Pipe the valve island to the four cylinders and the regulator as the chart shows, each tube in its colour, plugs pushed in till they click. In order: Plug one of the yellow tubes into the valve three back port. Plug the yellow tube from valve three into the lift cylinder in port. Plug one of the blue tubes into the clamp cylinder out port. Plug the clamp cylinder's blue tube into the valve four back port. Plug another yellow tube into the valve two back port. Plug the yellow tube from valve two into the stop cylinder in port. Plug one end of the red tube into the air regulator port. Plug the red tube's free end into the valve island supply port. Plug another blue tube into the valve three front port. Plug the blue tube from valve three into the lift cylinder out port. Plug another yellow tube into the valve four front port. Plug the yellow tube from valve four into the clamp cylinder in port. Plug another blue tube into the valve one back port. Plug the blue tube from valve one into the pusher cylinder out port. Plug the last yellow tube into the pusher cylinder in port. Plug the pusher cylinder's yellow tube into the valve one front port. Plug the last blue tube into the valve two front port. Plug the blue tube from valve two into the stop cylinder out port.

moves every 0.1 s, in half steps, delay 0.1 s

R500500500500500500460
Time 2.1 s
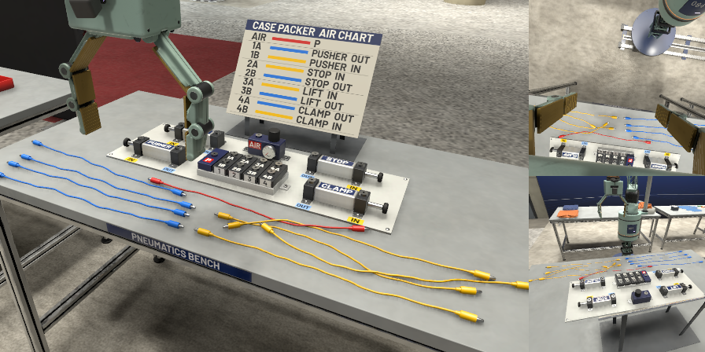C530 R458570395500600500409500541176e385407345

R509506505500500500460
R523514513499498499460
R541526524494490497460
R551532533491480495460
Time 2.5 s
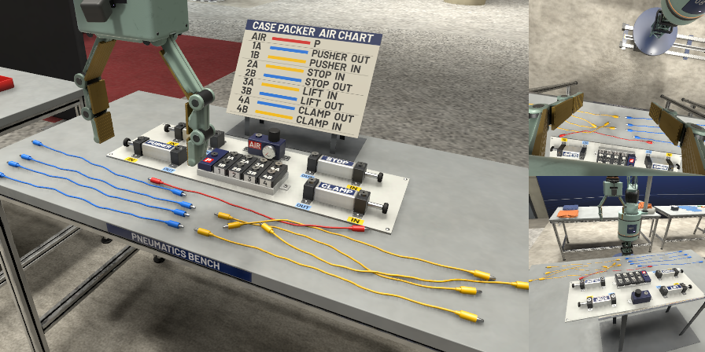C530 R463572398501600498407501538140e390410349

R560534539488472492460
R561534537485466489460
R558534534487464488460
R554532536487464488460
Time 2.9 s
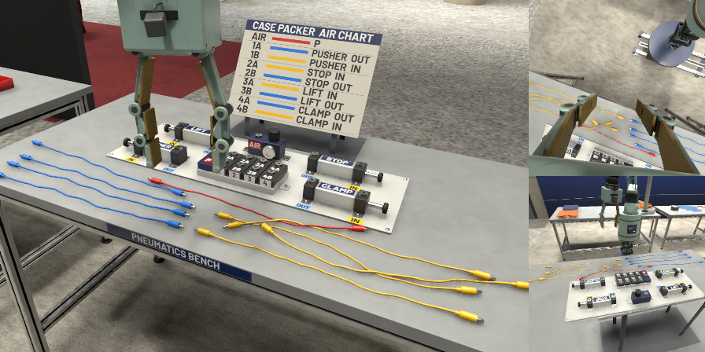C530 R476580406506599489401508514083e399419360

R552530532485466486460
R549530532487466485460
R548528531487464485467
R547526529487464485500
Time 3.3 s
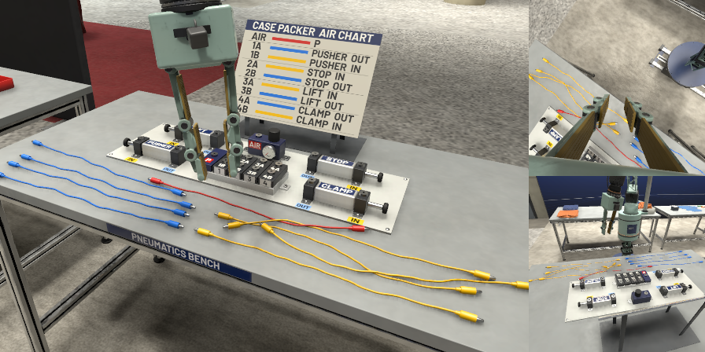C530 R486586413517597482402515487025e404427370

R545526531485464486500
R542524528487464488500
R544524529487464488500
R544524529487464485500
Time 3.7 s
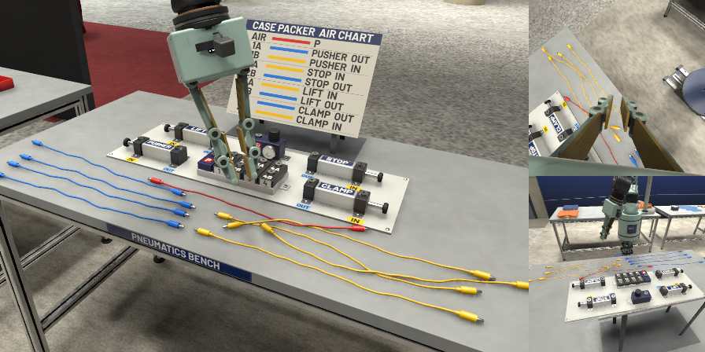C530 R496592419529593478410518460021e408434379

R542526531487464485500
R541526529485464486500
R542524528487464488500
R542524531487464488500
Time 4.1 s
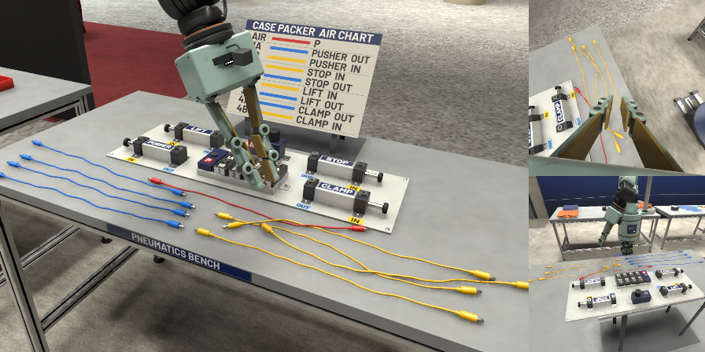C530 R505598425541588477425518437021e410440386

R544524529487462488500
R542528531487462488500
R542526528488464486500
R544528529488464486500
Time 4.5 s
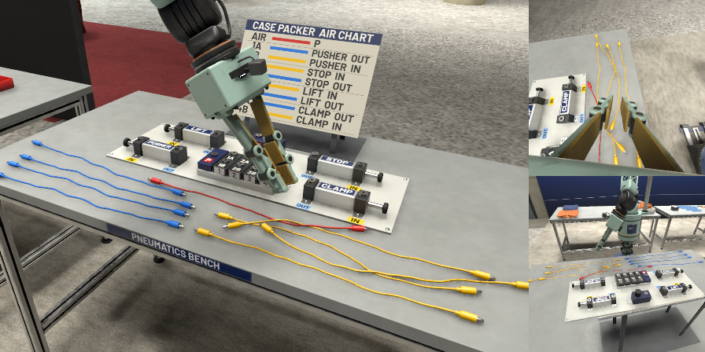C530 R515604432553583480446515417021e413447391

R545530531487464488500
R547534532487462488500
R548538531488462486500
R549542529488462486500
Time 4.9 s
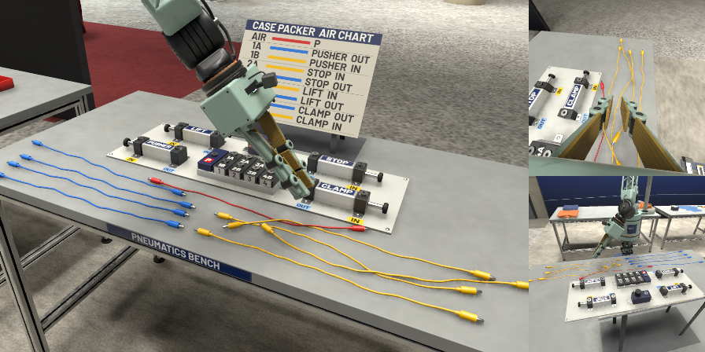C530 R525611438563577487470508405021e418455396

R548542528488466489500
R543544524490470491500
R536540517493476490500
R527536512497482492500
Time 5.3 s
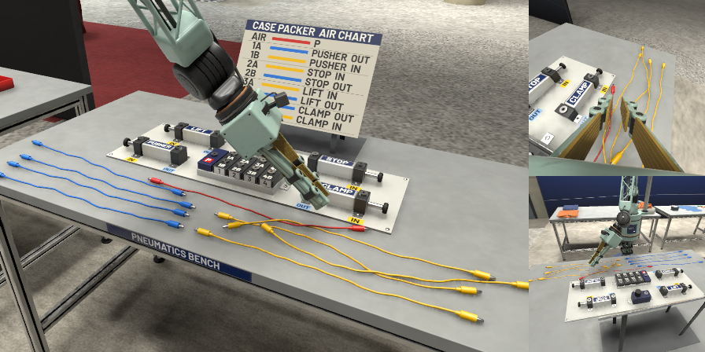C530 R534621443569572494491500400021e425465399

R522528509
R517522508501494499500
R512514505
hold
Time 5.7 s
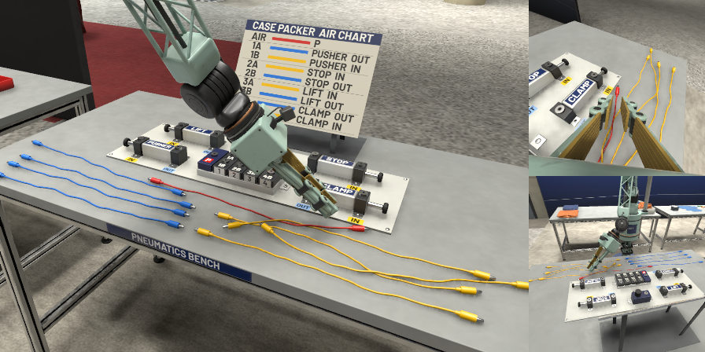C530 R538626445570571497496500400021e428470400

R501500499501500499500
hold
R500500500
hold
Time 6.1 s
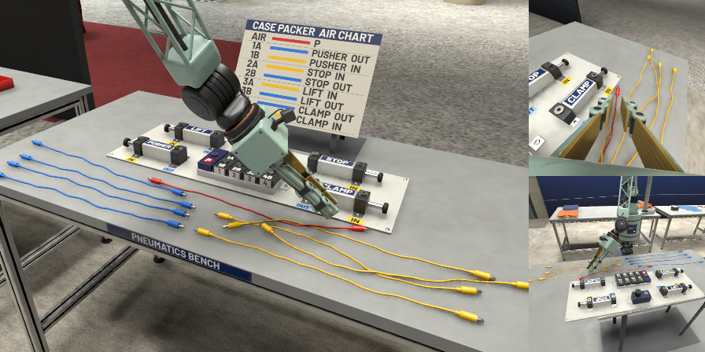C530 R538626445571571497496500400021e428470400

hold
R517506499
R535510497
R551518495
R555518496500502500500
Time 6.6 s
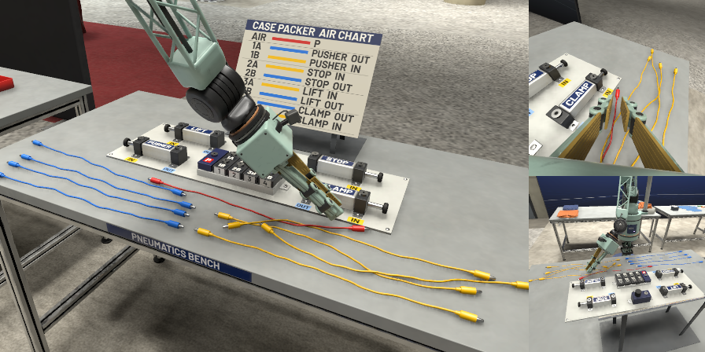C530 R543628444570571497496500400021e432474399

R551522498
R541522497
R528518496
R516518501
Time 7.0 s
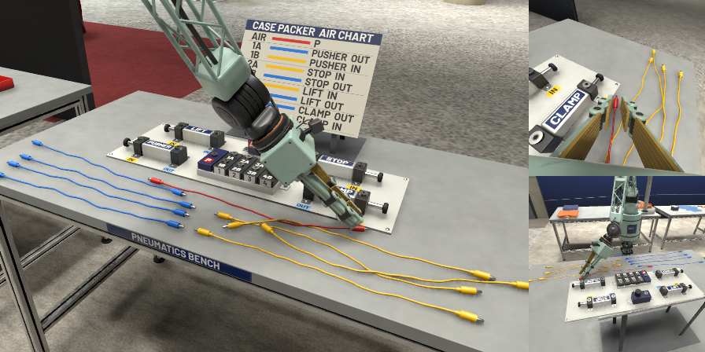C530 R553632443570571495494499400021e437481398

hold
R501502499
R500500492
R499502486
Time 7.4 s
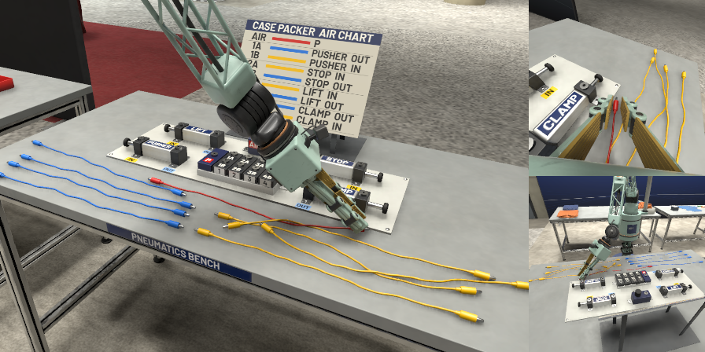C530 R554634443570571496495500400021e438482398

hold
hold
R500506500
R501510499
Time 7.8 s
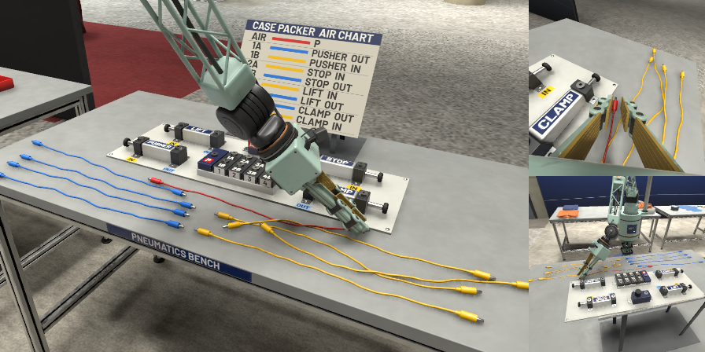C530 R554634442570571496495500400021e439482398

R501510499
hold
hold
hold
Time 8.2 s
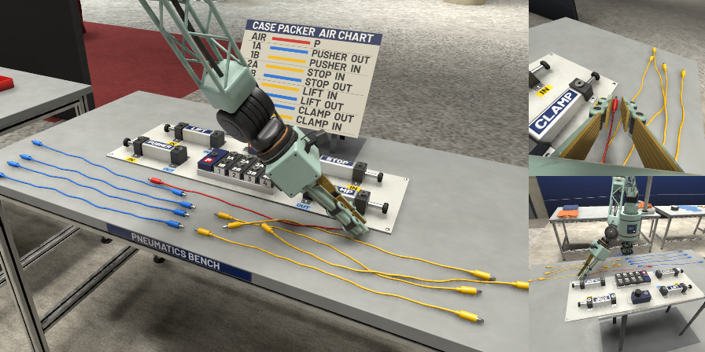C530 R554636441571571496495500400021e439482398

hold
R500500500500500500479
hold
hold
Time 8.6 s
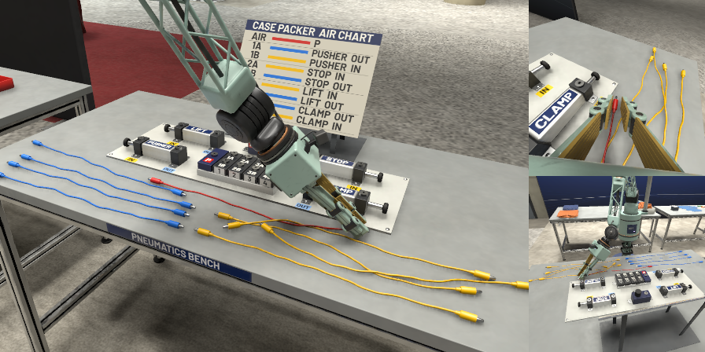C530 R554636441571571496495500400013e439482398

hold
hold
hold
hold
hold
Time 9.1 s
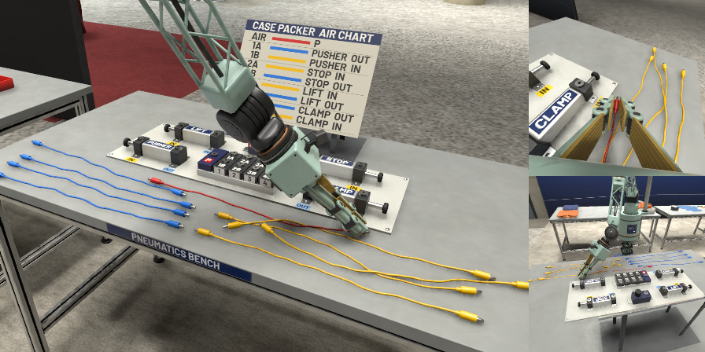C530 R554636441571571496495500400012e439482398

R499482499500502500500
R497464492500506500500
R494452483500518500500
R492454476500532500500
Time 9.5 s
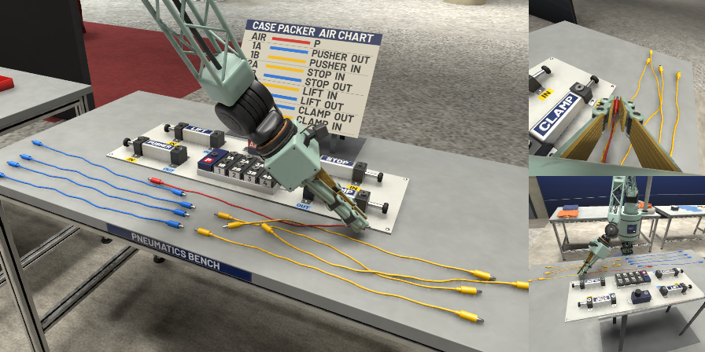C530 R554629440571571493489501401012e437478397

R486468468497540500500
R483484462497540500500
R483506462497540500500
R483526462497540500500
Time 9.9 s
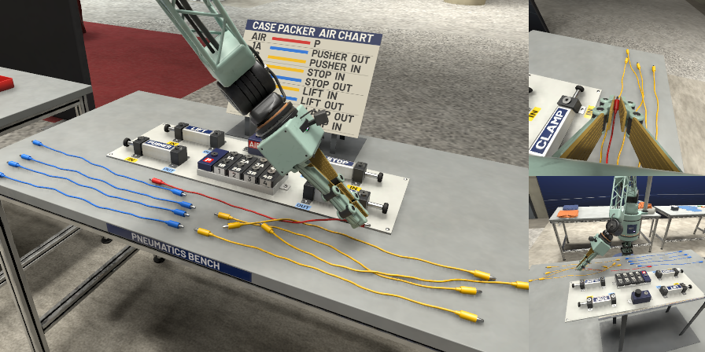C530 R551625432565571474462501407012e435479400

R489542476497530500500
R495544487496520499500
R498538496
R500528500
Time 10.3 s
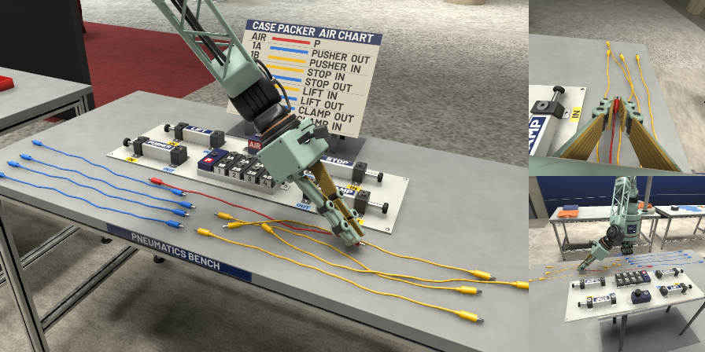C530 R549633428560571463448499415012e437489404

R499514501
hold
hold
R500500500501500501500
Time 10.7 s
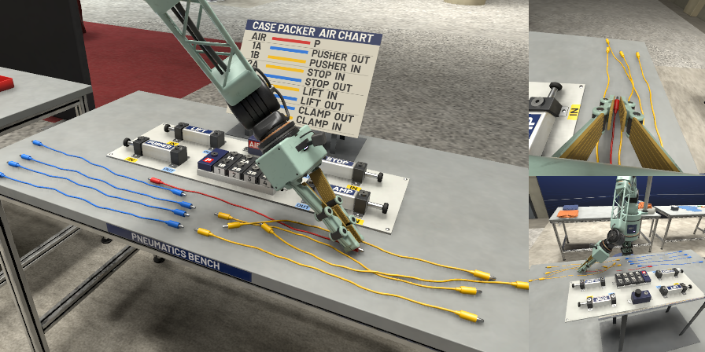C530 R549635429561570463448500415012e437490405

hold
R500500500500500500510
R500500500500500500509
hold
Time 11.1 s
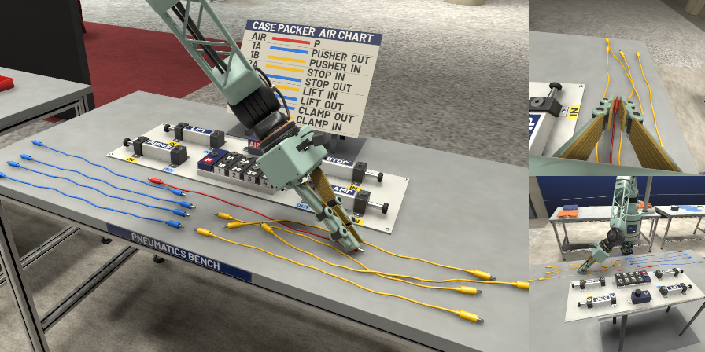C530 R549635429560571463448500415021e438490405

hold
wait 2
R494494503
R490488507
R485480511
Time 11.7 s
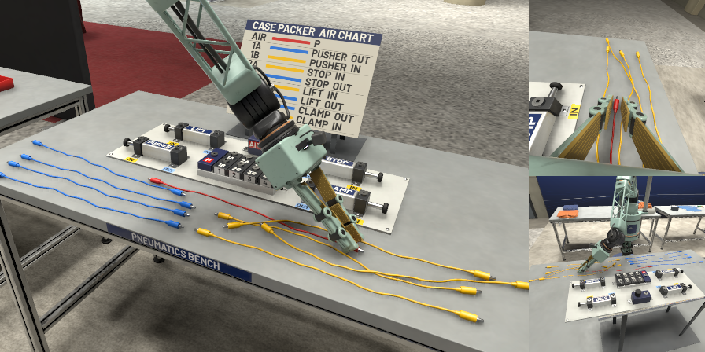C530 R548634429560571463448500415021e437489405

R479476514
R474472514
R474470514
R479474511
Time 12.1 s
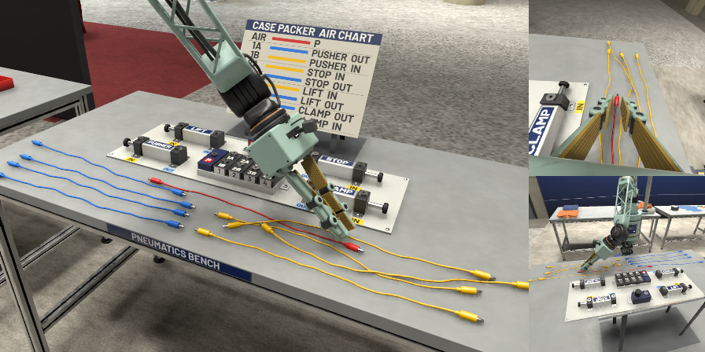C530 R543628432561571464448501414021e432484406

R483480509
R492492506
R497498503
hold
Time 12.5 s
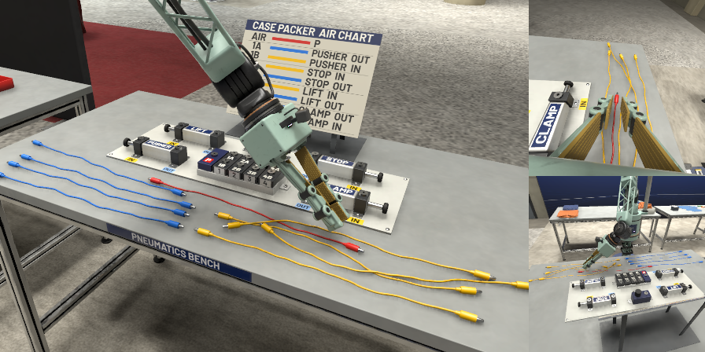C530 R541626434560571463448500415021e431482407

hold
hold
R489488506501504499500
R478476512503508497500
R474472514507518493500
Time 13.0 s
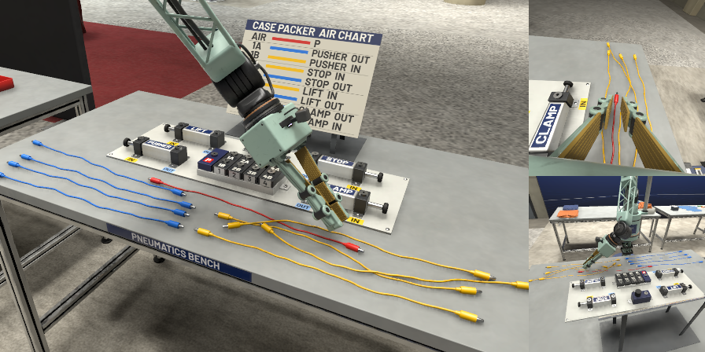C530 R539624435560571463446501416021e429480407

R478478509511528491500
R481482509512532490500
R479482508515534489500
R478488507515534489500
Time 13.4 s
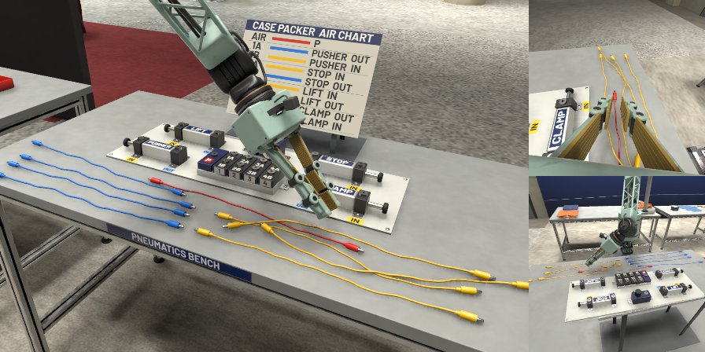C530 R534619437557570457431513428021e426480410

R480488506514534491500
R480490506515534492500
R480490506517534494500
R479490505517534494500
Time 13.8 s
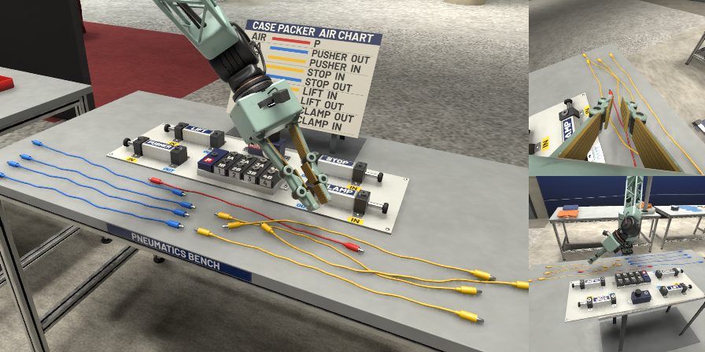C530 R530617438551572452417526450021e425481411

R480492506517534496500
R480494504517534499500
R482494505517534499500
R480496504517534499500
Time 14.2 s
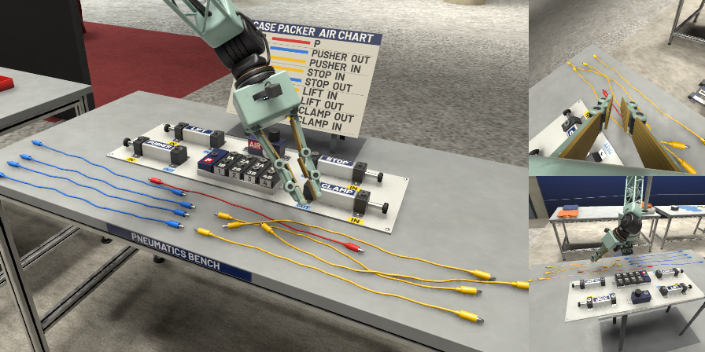C530 R525615439541577451409533477021e426481411

R482494505517534502500
R480496504517534505500
R482496505516534506500
R480498504516536506500
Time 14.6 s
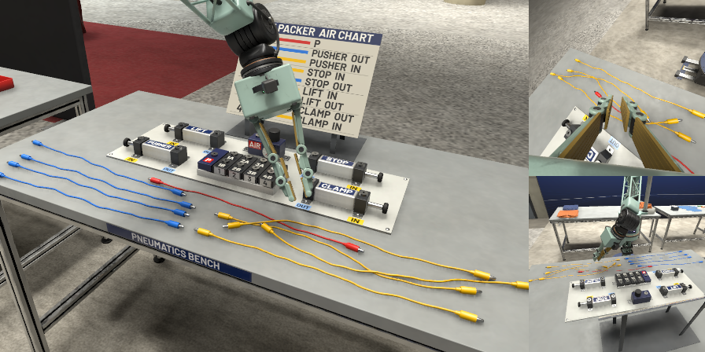C530 R521614441528583452406534505021e428481409

R480498504516536509500
R480500504515534511500
R482500505513534512500
R482502505512536514500
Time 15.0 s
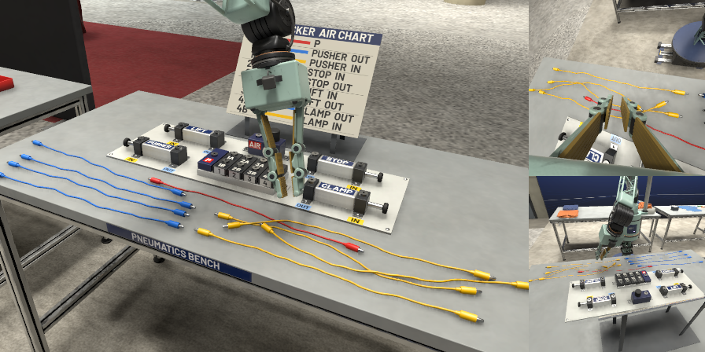C530 R516613442511589456409527533021e432483406

R482502505511536515500
R483504504509536517500
R482506505508536515500
R482508505506536517500
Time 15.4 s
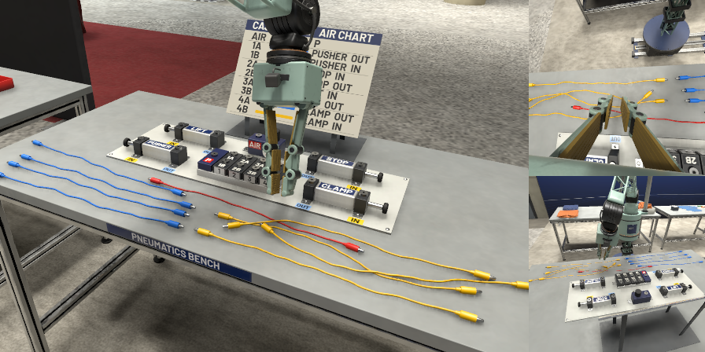C530 R512613443492592463420516557021e439489403

R480510504505536518500
R483510504505536518500
R482514505502536518500
R485516505501536517500
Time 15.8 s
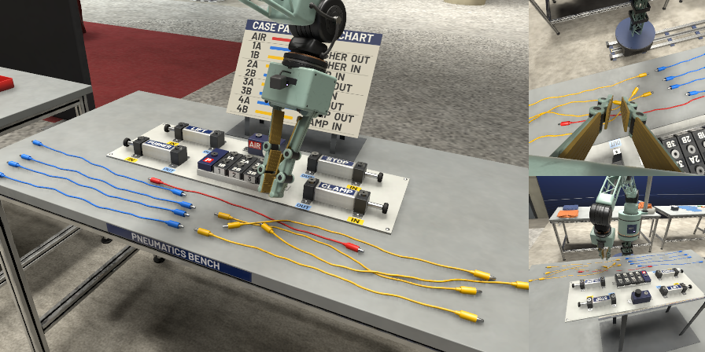C530 R508615445473592470436506577021e446498400

R485520505499536518500
R483520504499536518500
R486526503499534518500
R486530503499530516500
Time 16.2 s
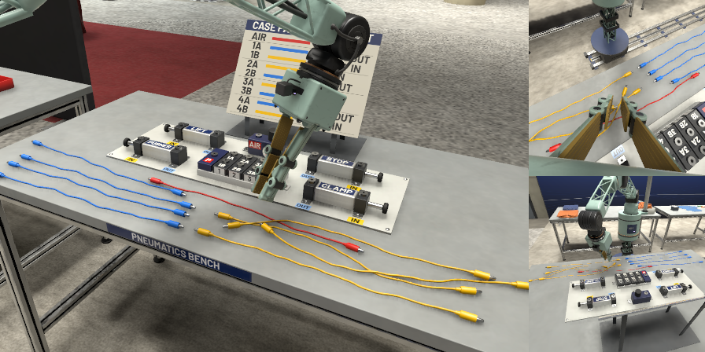C530 R505618446456587479458501591021e452509397

R486534503498526511500
R486528503499516507500
R490522502
R494512500
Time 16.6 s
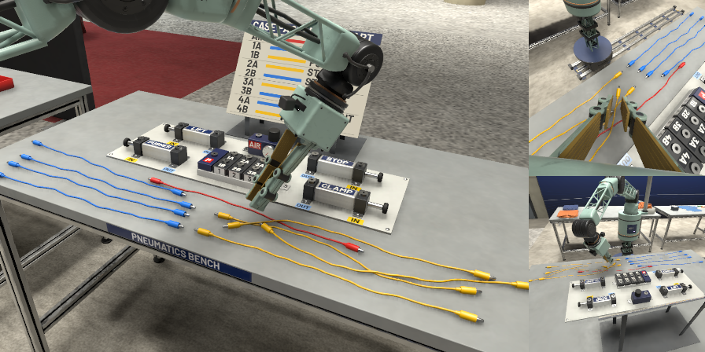C530 R502625447448584484472501596021e455514396

hold
hold
hold
R490508496499500507500
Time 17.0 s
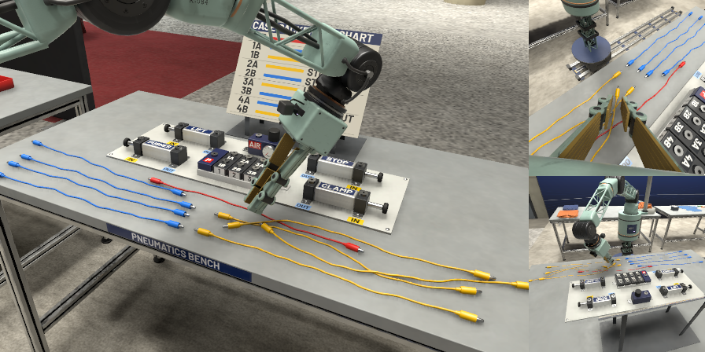C530 R501626447448584485472500596021e455514396

R477516492495500514500
R471526490494500521500
R467528489493502526500
R471532487494502524500
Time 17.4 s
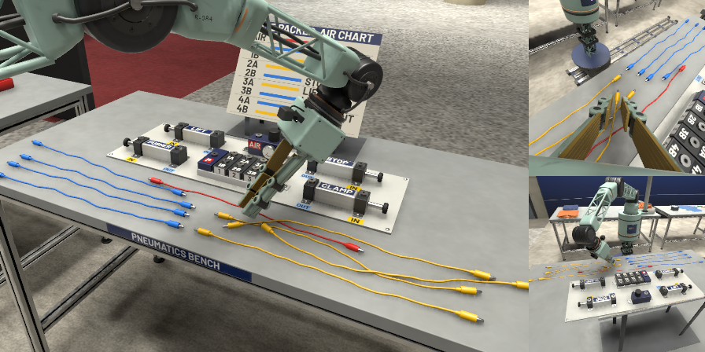C530 R497629446439578482472500596021e458526396

R476530491495500517500
R481524494498500509500
R489520498
R494510497
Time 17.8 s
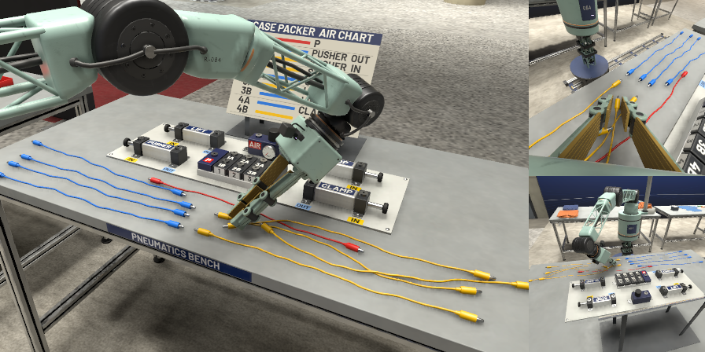C530 R492635444432571481473500596021e459533397

hold
hold
hold
hold
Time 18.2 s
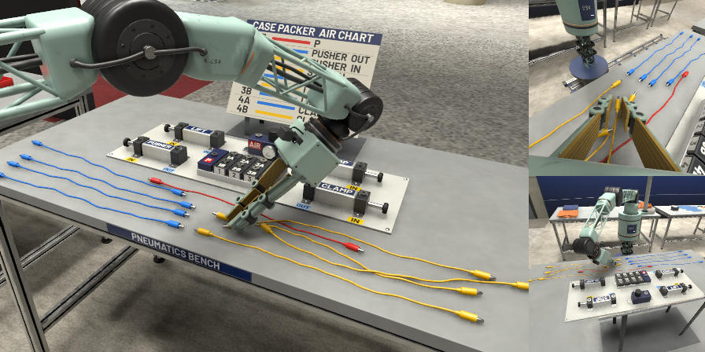C530 R492635444432571481473500596021e459533396

hold
hold
R500504500500500500479
hold
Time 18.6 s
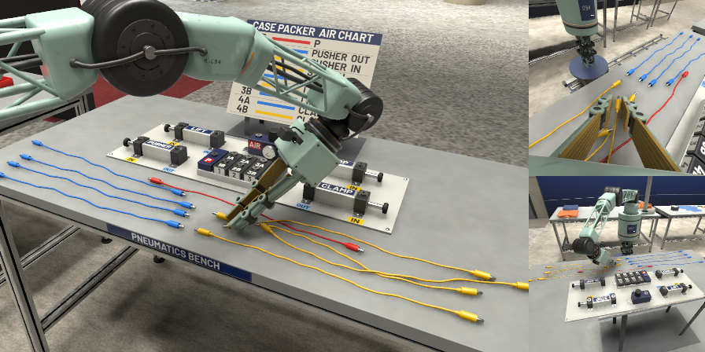C530 R492635444432571481473500596021e459533396

hold
hold
hold
hold
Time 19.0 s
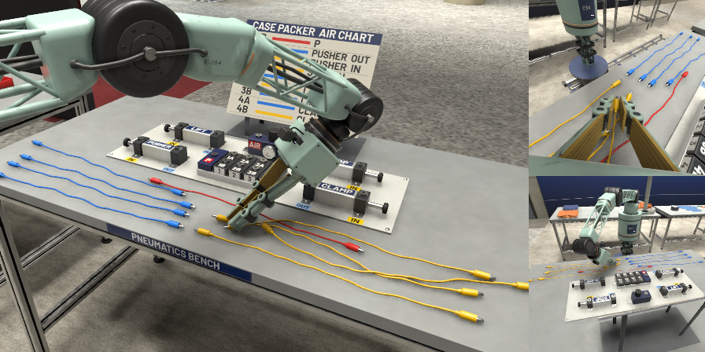C530 R492635444432571481473499596012e459533396

hold
hold
hold
R502486504
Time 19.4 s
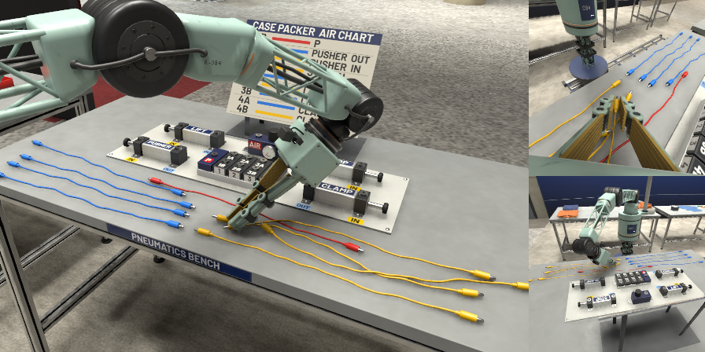C530 R492635444432571481473499596012e459533396

R503466508
R506448514507494493500
R506442517514488488500
R506446520519484482500
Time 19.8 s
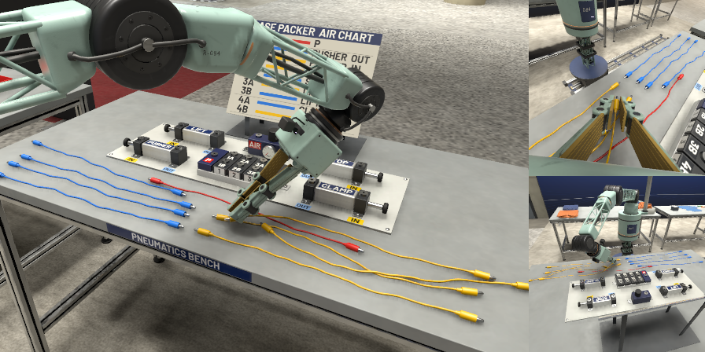C530 R493627446434573482470497595012e457524397

R508454521525482479500
R509460519527480476500
R509464519526482475500
R508470521526482475500
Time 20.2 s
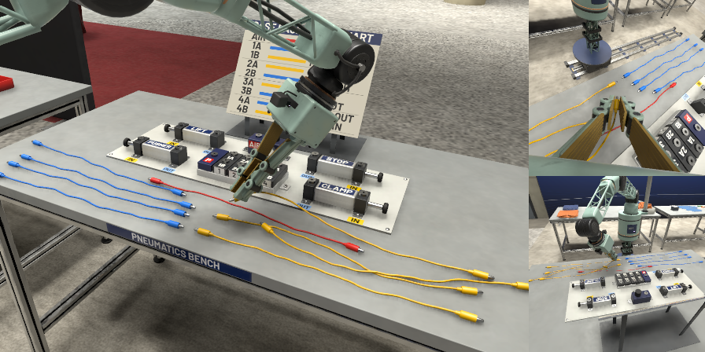C530 R494618450447584487456486589012e450500395

R508472524527482476500
R508476521527482476500
R508478521527482476500
R508482521527482476500
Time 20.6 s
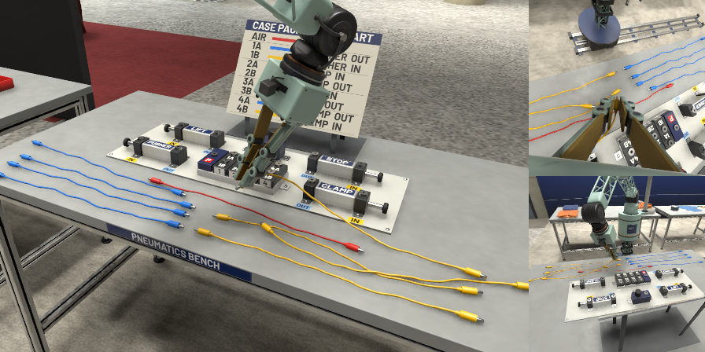C530 R496613455462592498441477578012e442480392

R508484521527480476500
R508486518527480476500
R508488518527482476500
R506490517526482478500
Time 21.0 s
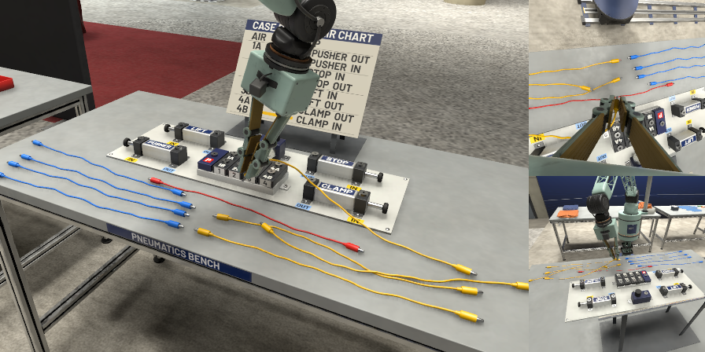C530 R497610459477596513427474563012e436466387

R508492518526482478500
R508492518527482479500
R508494518527482479500
R508496518527482479500
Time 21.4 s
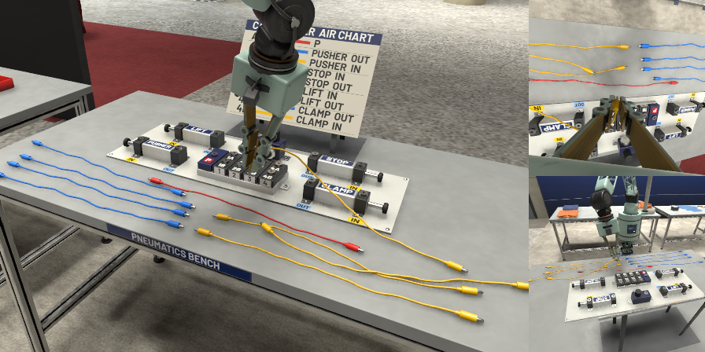C530 R499609463489595529415476546012e432456382

R506498520527482479500
R509500519527482479500
R509500519526482481500
R509502519525484482500
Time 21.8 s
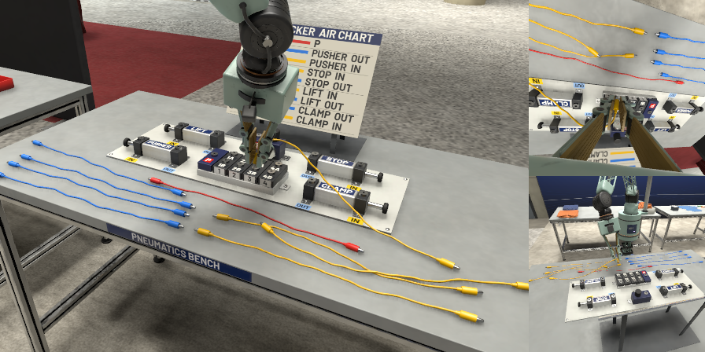C530 R501608467499589546406484530012e431453378

R508506521523484483500
R507508522523484483500
R505510527525484485500
R504514531525484485500
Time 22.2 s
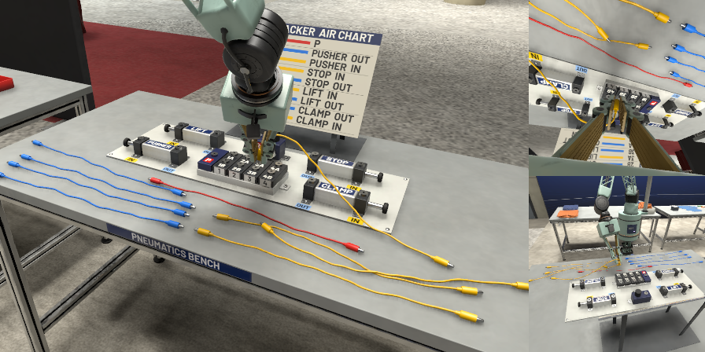C530 R502610472503581559402493516012e434455377

R509518538522486485500
R508524551515492489500
R507526563
R504524564504500498500
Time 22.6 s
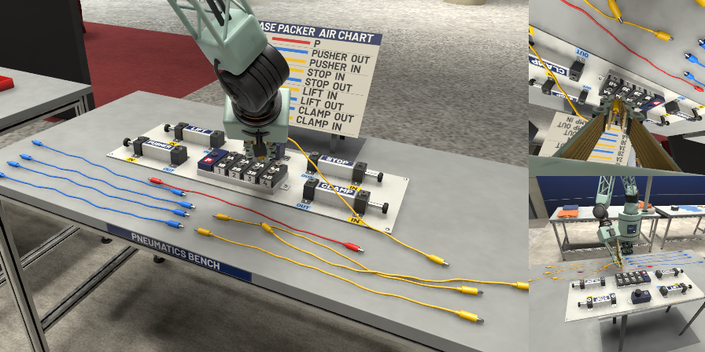C530 R503614481504573569400500507012e437463381

R504518555
R503512544
R503510538
R503506530
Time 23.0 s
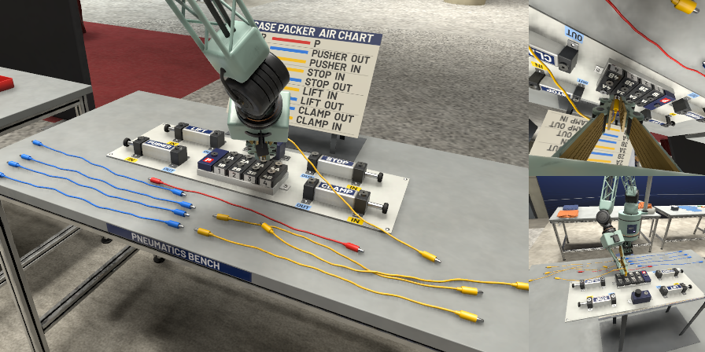C530 R504618491505572569400500507012e438468387

R501504523
R499504513
hold
R500500500
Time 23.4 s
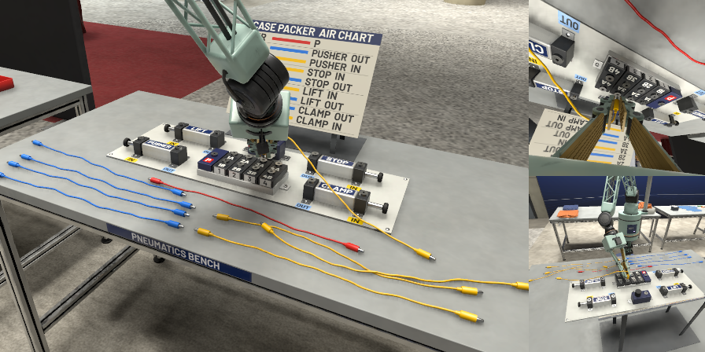C530 R504619495505572569400500507012e437470389

hold
hold
hold
R500502500
R503506500
